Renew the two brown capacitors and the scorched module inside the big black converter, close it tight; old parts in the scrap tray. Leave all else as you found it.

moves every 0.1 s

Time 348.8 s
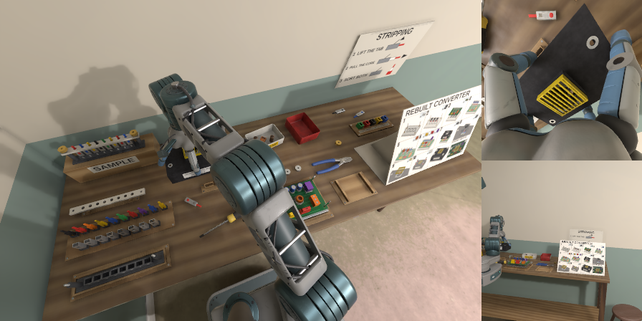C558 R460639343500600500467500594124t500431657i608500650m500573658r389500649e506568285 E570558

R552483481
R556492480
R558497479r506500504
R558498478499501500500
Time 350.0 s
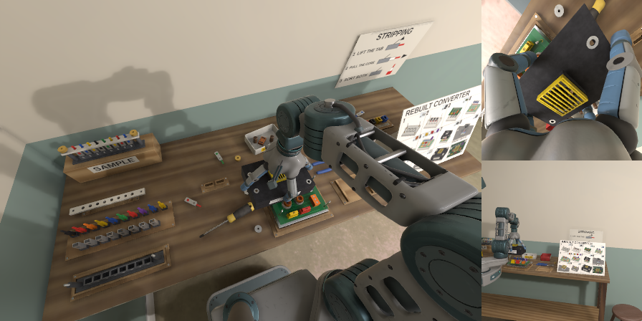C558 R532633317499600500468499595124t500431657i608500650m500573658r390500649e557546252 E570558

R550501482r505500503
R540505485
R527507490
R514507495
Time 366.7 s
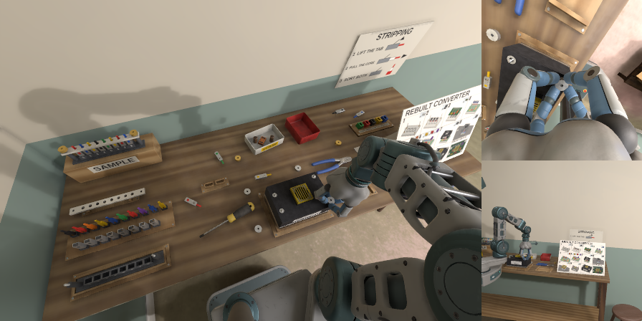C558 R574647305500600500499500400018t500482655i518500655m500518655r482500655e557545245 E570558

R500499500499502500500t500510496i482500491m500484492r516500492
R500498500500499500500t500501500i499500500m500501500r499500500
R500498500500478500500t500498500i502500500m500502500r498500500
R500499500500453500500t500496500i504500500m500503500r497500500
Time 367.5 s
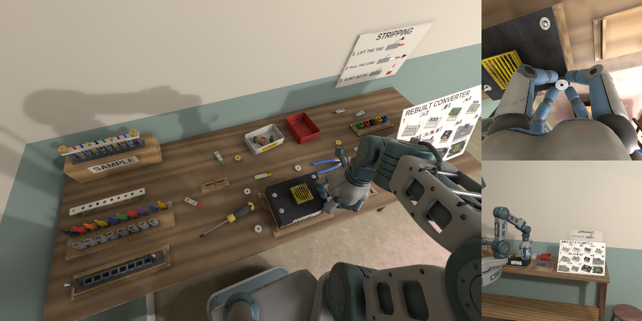C558 R574647304500600500582499443026t500477655i523500656m500522656r478500656e562545244 E570558

R500500500500437500500i503500501m500504501r496500501
R500500500500437501500t500497501i504500501r496500501
R500500500500438501500t500498501m500503501r497500501
R501500500500438500500t500498501
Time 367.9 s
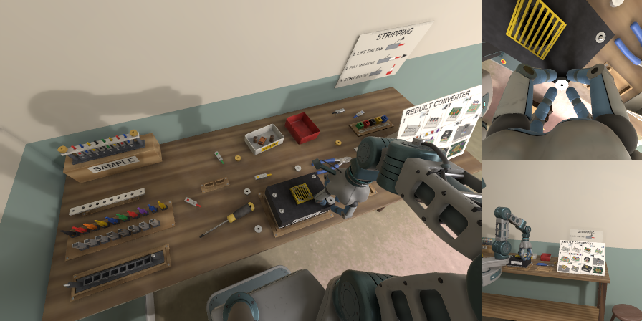C558 R574647304500600500596500530033t500474657i526500657m500526657r474500657e567545243 E570558

R501500500500438500500
R500500500500438500500
R500500500500438500500r499500500
R500500500500438500500
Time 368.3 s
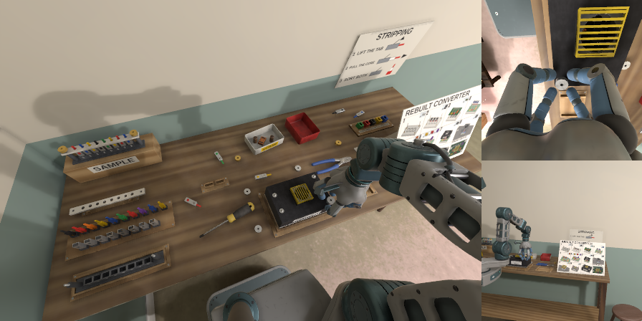C558 R574647305500600500537500593035t500473657i527500657m500527657r473500657e570545242 E570558

R500500500500437500500
R500499500500437500500
R500500499500438500500
R500500500500438500500
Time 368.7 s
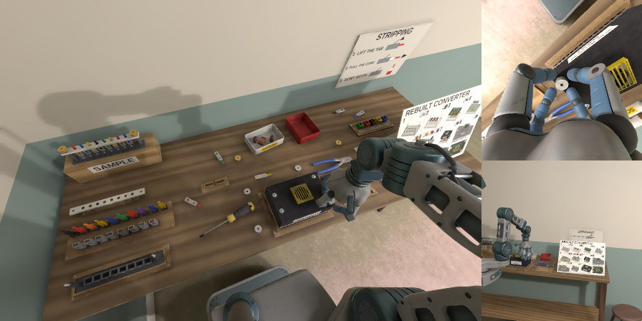C558 R574647304500600500450500587035t500473657i527500657m500527657r473500657e574546242 E570558

R500500500500438500500
R500500500500438500500
R500500500500438500500
R500500500500437500500
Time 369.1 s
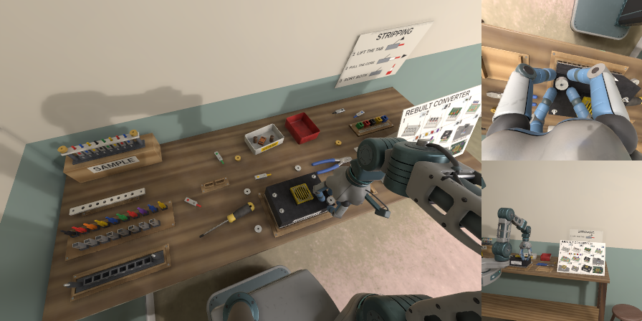C558 R574647305500600500401500515035t500473657i527500657m500527657r473500657e576546242 E570558

R500500500500437500500
R500499500500438500500
R500500499500438500500
R500500500500442500500
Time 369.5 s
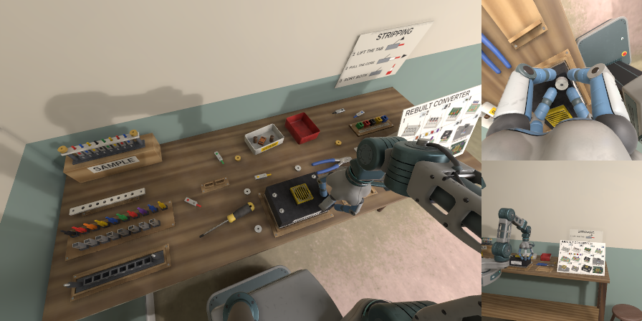C558 R574647305500600499427499432035t500473657i527500657m500527657r473500657e577547242 E570558

R500500500501463500500
R500500500501485500500
hold
hold
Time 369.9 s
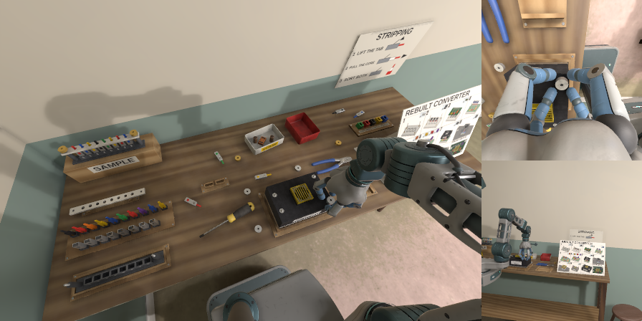C558 R574647305500600500454500411035t500473657i527500657m500527657r473500657e578547241 E570558

hold
R500500500500499500500t500505500i496500500m500496500r504500500
R500500500500497500500
R500500500500497500500t500505500i496500500m500496500r504500500
Rt500505500i496500500m500496500r504500500
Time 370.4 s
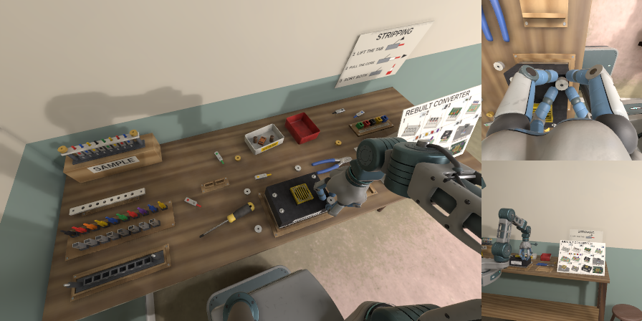C558 R574647305500600500456500410027t500477657i524500657m500523657r476500657e578547241 E570558

Rt500505500i496500500m500496500r504500500
R500500500500504500500t500505500i496500500m500496500r504500500
R500500499500525500500t500499500i496500500m500496500r504500500
R500500499500548500500i501500500m500501500r502500500
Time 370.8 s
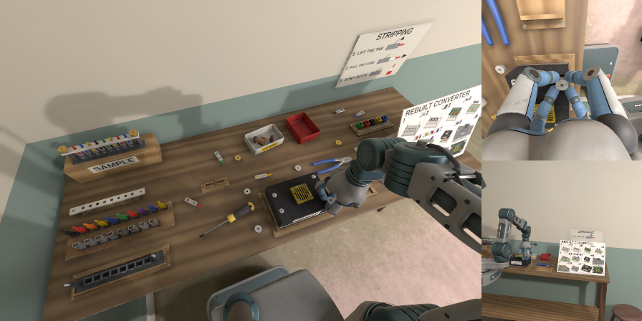C558 R574647305500600500445500417022t500480658i520500658m500521658r479500658e578547241 E570558

R500500499500560500500t500510495i487500494m500487494r513500494
R500500500500562500500t500521490i475500485m500474485r526500485
R500500500499563500500t500526485i466500477m500465477r535500476
R500500500499563500500m500466477
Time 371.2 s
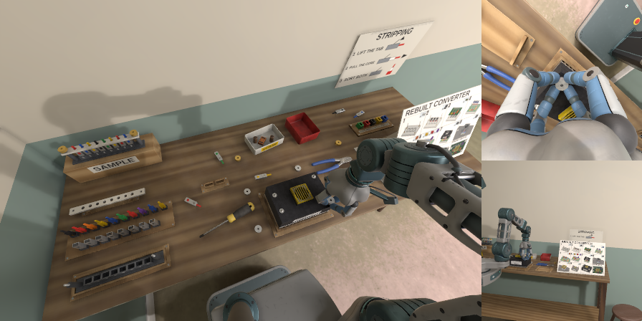C558 R574647304500600500401500489018t500482657i518500656m500519657r481500657e576546242 E570558

R500499500500562500500
R500499500500562500500
R500499500500563500500
R500499500500563500500
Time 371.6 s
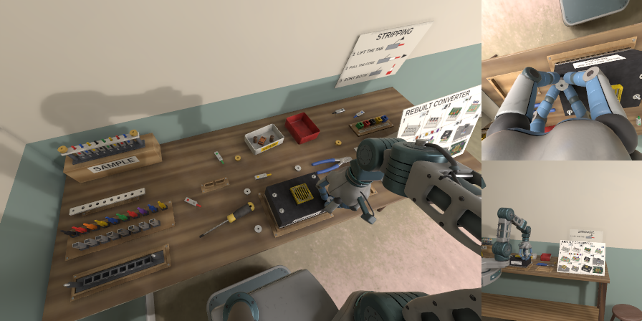C558 R574647304500600500430500571018t500482657i518500656m500519657r482500657e574546242 E570558

R500499500500562500500
R500499500500562500500
R500499500500563500500
R500499500500563500500
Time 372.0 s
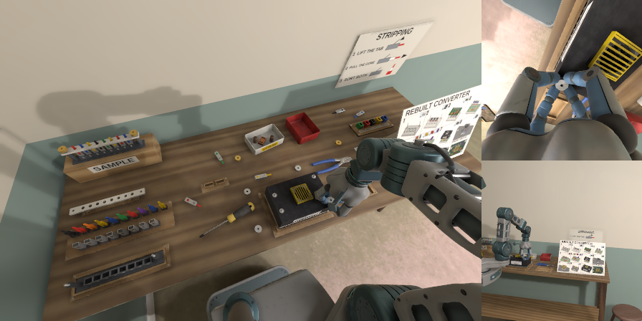C558 R574647304500600500512500599018t500482657i518500656m500519657r482500657e572545242 E570558

R500499500500562500500
R501499500500562500500
R501499500500562500500
R501499500500563500500
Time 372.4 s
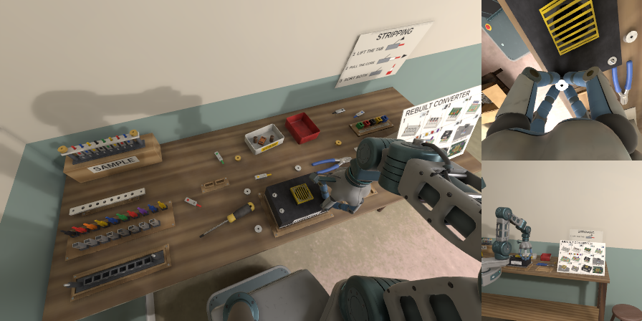C558 R574647304500600500585500553018t500482657i518500656m500519657r482500657e569545243 E570558

R501499500500563500500
R500499500500563500500
R500499499500562500500
R500499499500562500500
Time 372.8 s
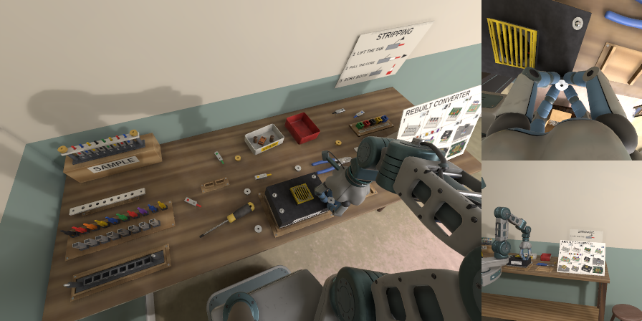C558 R574647304500600500594500466018t500482657i518500656m500519657r482500657e564545243 E570558

R500499499500562499500
R500499499500562499500
R500499499500563500500e490500501
R500499499500559500500
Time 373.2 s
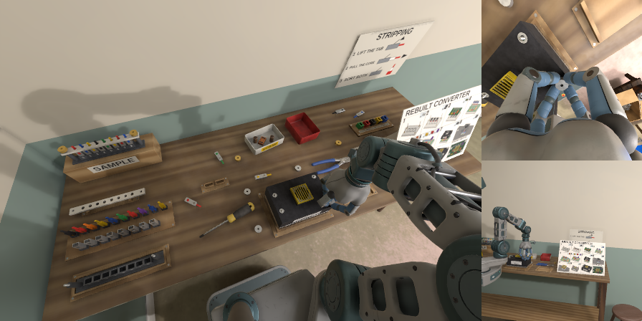C558 R574647304500600500532500405018t500482657i518500656m500519657r482500657e559545244 E570558

R500499500500537500500
R500499500500514500500
R500499500500502500500
hold
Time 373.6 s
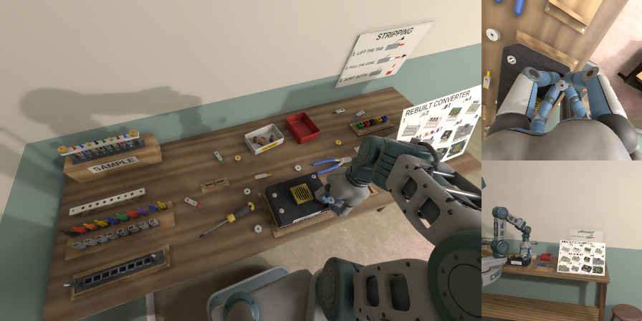C558 R574647304500600500499500400018t500482657i518500656m500519657r482500657e557545245 E570558

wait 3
R500498500
hold
hold
R500497500500502500500t500512494i483499491m500482490r518499490
R500497500500500500500t500499500i501500500m500499500r501500500
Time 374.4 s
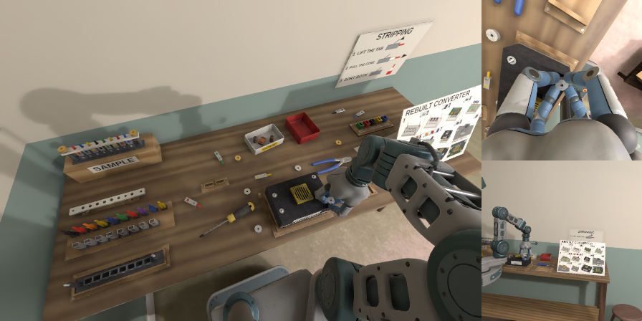C558 R574647304500600500498500400019t500482657i519500657m500519657r481500657e557545245 E570558

R500497500500478500500t500498500i502500500m500502500r498500500
R500498499500454500500t500496500i504500500m500504500r496500500
R500499499500440500500t500493500i506500500m500507500r493500500
R500500500500438500500t500492500i508500500m500507500r492500500
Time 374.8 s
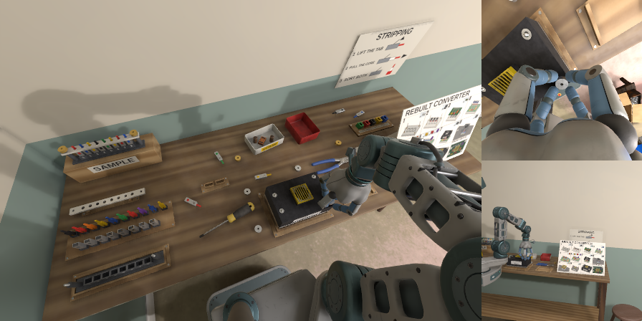C558 R574646304500600500559500420030t500476657i524500657m500525657r476500657e560545244 E570558

R500500500500438500500t500495500i505500500m500504500r495500500
R500500500500438500500r498500500
R500500499500437501500
R500500500500437501500
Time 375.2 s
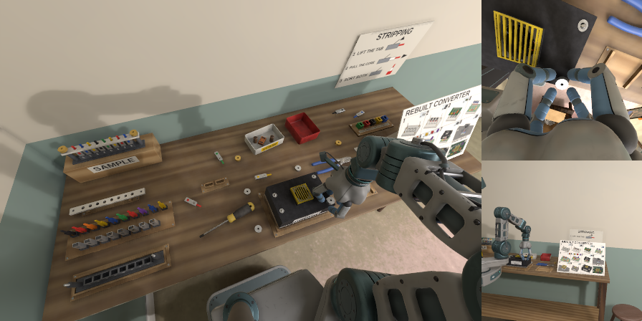C558 R574646304500600500599500485037t500472657i528500657m500527657r472500657e565545243 E570558

R501500500500438500500
R500500500500438500500
R500500499500438500500
R500500500500438501500
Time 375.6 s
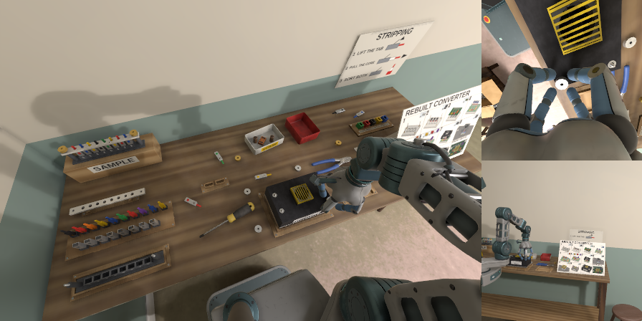C558 R574647304500600500573500568037t500472657i528500657m500527657r472500657e569545242 E570558

R500500500500438500500
R500500500500437500500
R500499500500437500500
R501500500500438500500
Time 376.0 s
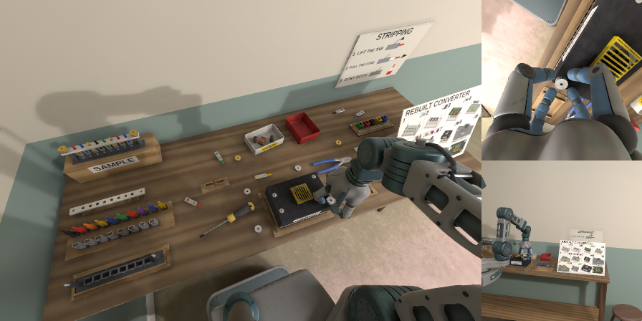C558 R574646305500600500492500600037t500472657i528500657m500527657r472500657e573545242 E570558

R500500500500438500500
R500500500500438500500
R500500499500438500500
R500500500500438500500
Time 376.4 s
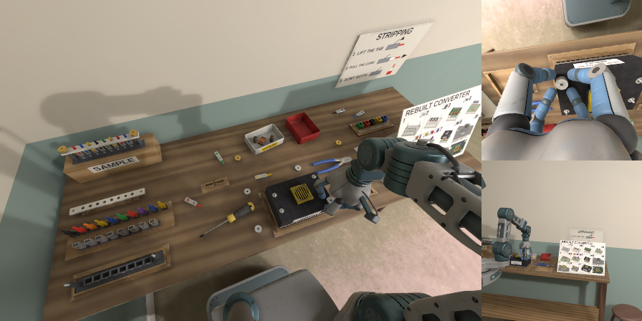C558 R574647304500600500412500547037t500472657i528500657m500527657r472500657e575546241 E570558

R500499500500438500500
R500500500500438500500
R500500500500437500500
R500500499500437500500
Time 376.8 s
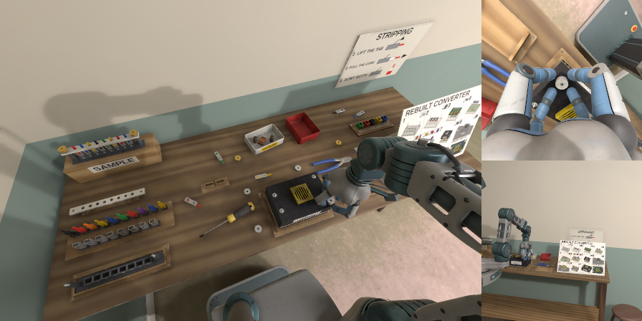C558 R574647305500600500404500470037t500472657i528500657m500527657r472500657e577546242 E570558

R500500499500438500500
R500500500501442500500
R500500500501463500500
R500499500500485500500
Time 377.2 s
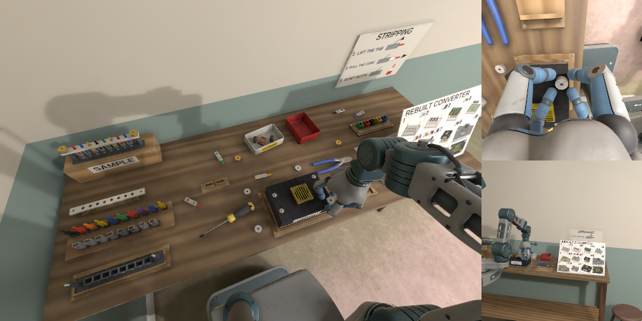C558 R574647304500600500451500413037t500472657i528500657m500527657r472500657e578547241 E570558

hold
hold
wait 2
R500501500
hold
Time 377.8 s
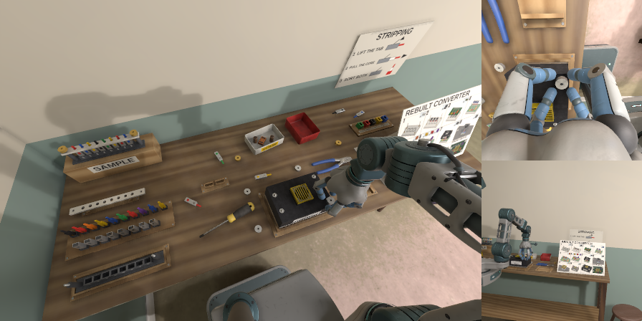C558 R574646304500600500453500412037t500472657i528500657m500527657r472500657e578547241 E570558

hold
hold
R500501500500498500500t500504500i496500500m500495500r505500500
R500502500500497500500
R500501500500497500500t500504500m500495500
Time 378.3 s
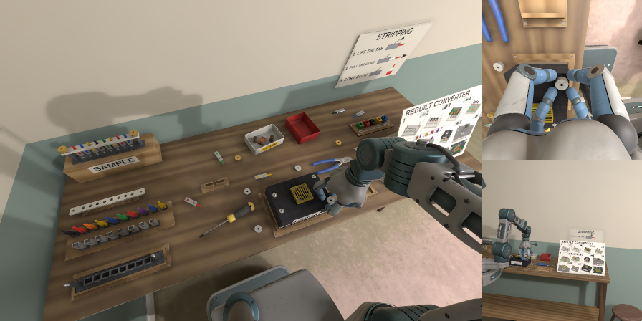C558 R574647305500600500455500411031t500475657i525500657m500524657r475500657e578547242 E570558

Rt500504500i496500500m500495500r505500500
Rt500504500m500495500r505500500
R500500500500504500500t500504500i496500500m500495500r505500500
R500500500500525500500t500504500i496500501m500499500r505500500
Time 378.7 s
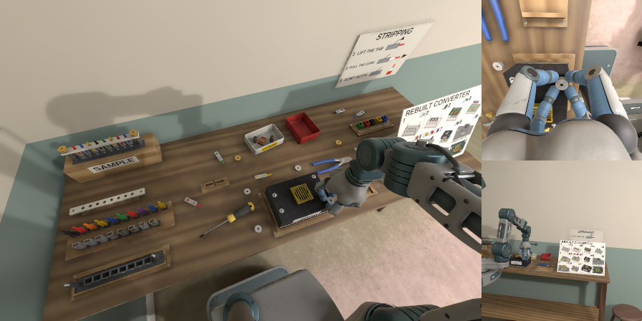C558 R574647305500600500455500411022t500479657i522500657m500520658r480500658e578547242 E570558

R501500500500548500500t500499500r499500500
R501501500500560500500t500505498i494500497m500491496r508500496
R500501499500562500500t500514493i481500489m500476488r522500488
R500500500500563500500t500522488i470500480m500465478r534500478
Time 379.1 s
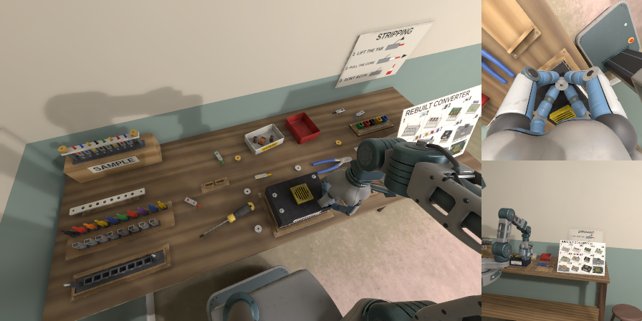C558 R574647305500600500410500457021t500480657i520500657m500520658r480500658e577546242 E570558

R500500500500563500500t500523486i468500477m500464475r536500475
R500500500500563500500i468500478r535500476
R500499500499562500500
R500499500499562500500
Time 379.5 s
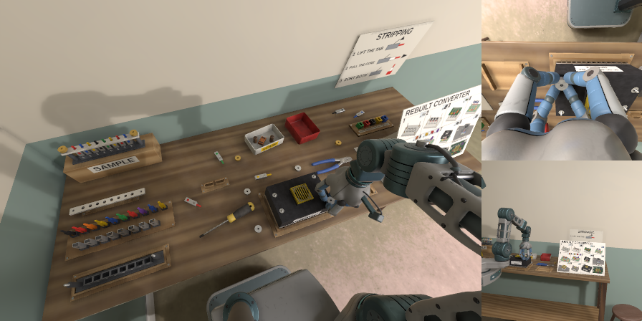C558 R574647305500600500416499554018t500482656i518500656m500518657r482500657e575546242 E570558

R500499500500562500500
R500499500500563500500
R500499500500563500500
R500499500499563500500
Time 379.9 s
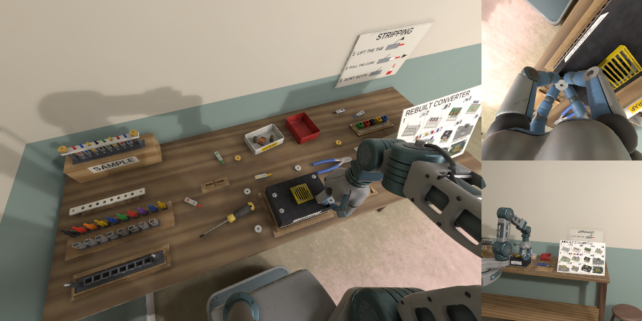C558 R574647304500600501490499599018t500482656i518500656m500518657r482500657e573545242 E570558

R500499500499562500500
R500499500500562500500
R500499500500562500500
R500499500500563500500
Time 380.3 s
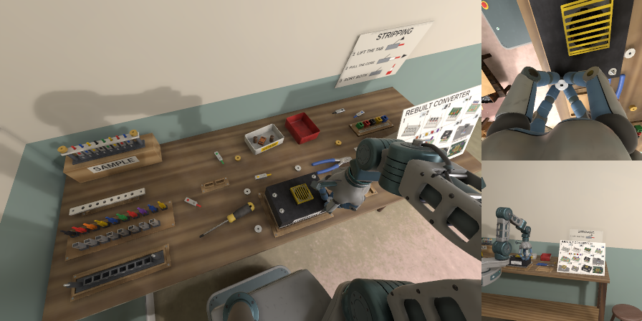C558 R574647305500600500571500570018t500482656i518500656m500518657r482500657e570545243 E570558

R500499500500563500500
R500499500500562500500
R500499500500562500500
R500499500500563500500
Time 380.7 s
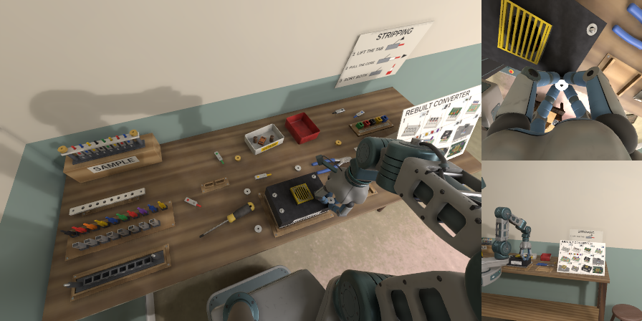C558 R574647304500600500599500488018t500482656i518500656m500518657r482500657e566545243 E570558

R500499500501563500500
R500499500501562500500
R500499500500562500500
R500499500500562500500
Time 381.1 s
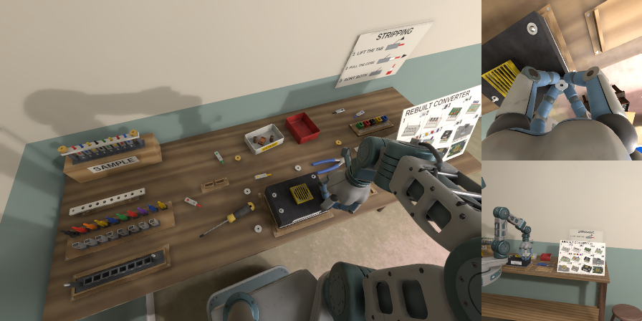C558 R574647304500600500553500415018t500482656i518500656m500518657r482500657e560545244 E570558

R500499500500559500500
R500499500500538499500
R500499500500515499500
Rt500519489i471500481m499468479r532500479
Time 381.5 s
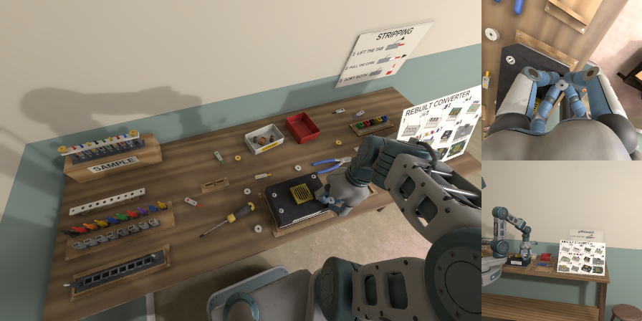C558 R574647304500600499499499400018t500482656i518500656m500518657r482500657e557545245 E570558

Rt500515493i478501487m498474485r525501485
Rt500517491i475501484m498471482r529501482
Rt500518490i473501483m498469480r531501480
Rm498469480
R500498500m498469480
Rm498469480
Rm498469480
Rm498469480
Rm498469480
Rm498469480
R500498500500501500500t500509495i485500492m499483491r516500491
R501498500500503500500t500501500i499500500m500501500r500500499
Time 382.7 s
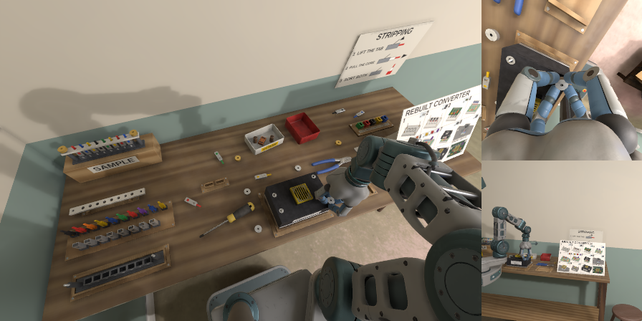C558 R574647304500600500499500400018t500481657i519500656m500518657r482500657e557545245 E570558

R501498500500490500500t500498500i502500500m500502500r498500500e506500497
R500498500500465500500t500496500i504500500m500504500r496500500
R500499500500445500500t500493500i507500500m500507500r493500500
R500500500500438500500t500493500i507500500m500508499r493500499
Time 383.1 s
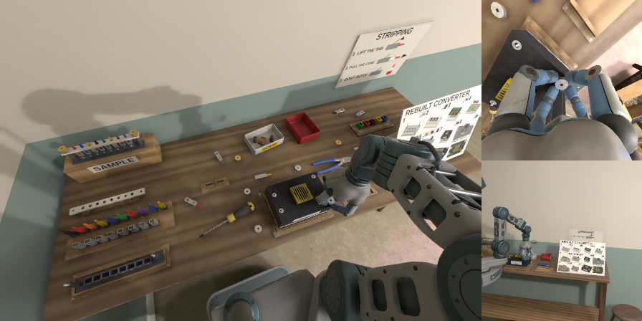C558 R574647305500600500540499408028t500477657i523500657m500523658r477500657e560545244 E570558

R500500499500437500500t500496501i504500501m500505500r495500500
R501500499500438501500r498500500
R500500499500438501500
R500500500500438501500
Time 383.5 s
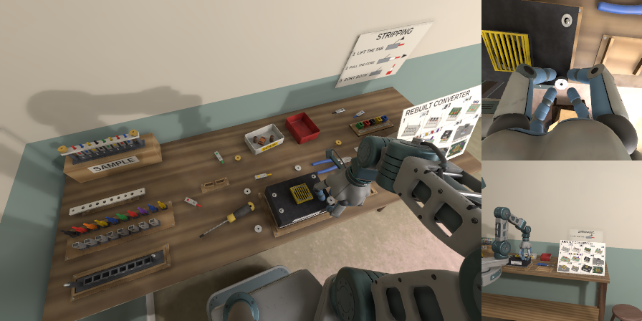C558 R574647304500600500597500474037t500473658i527500658m500528658r472500657e565545243 E570558

R500500500500438500500m500499500
R500500500500438500500
R500500500500437500500
R500500500500437500500i501500500
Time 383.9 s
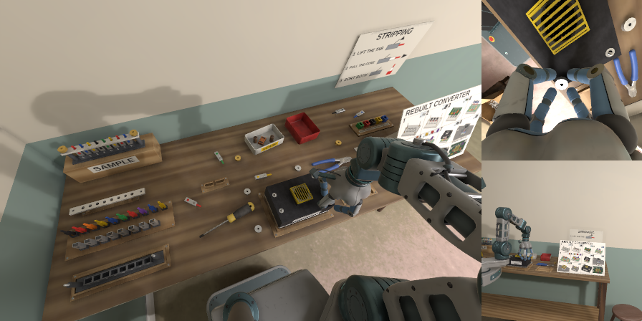C558 R574647305500600500580500559036t500473658i527500658m500527658r472500657e569545242 E570558

R500500500500438500500
R500500500500438500500
R500499500500438500500
R501499500500438500500
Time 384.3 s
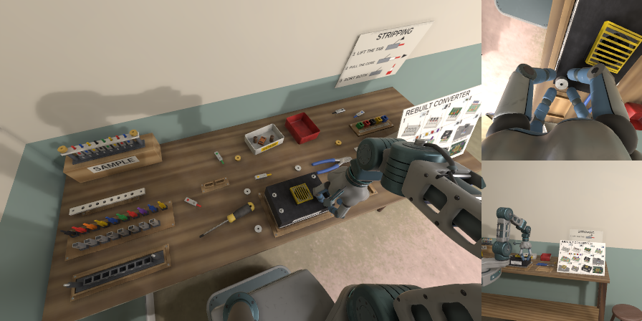C558 R574647305500600501515499599036t500473658i528500658m500527658r472500657e572545242 E570558

R500500499499438500500
R500500500499438500500
R500500500500437500500
R500500500500437500500
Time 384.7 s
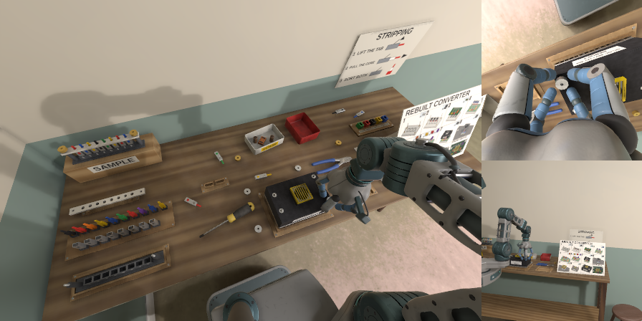C558 R574647305500600500432500573036t500473658i528500658m500527658r472500657e575546242 E570558

R500500499500438500500
R500500500500438500500
R500500500500438500500
R500500500500438500500
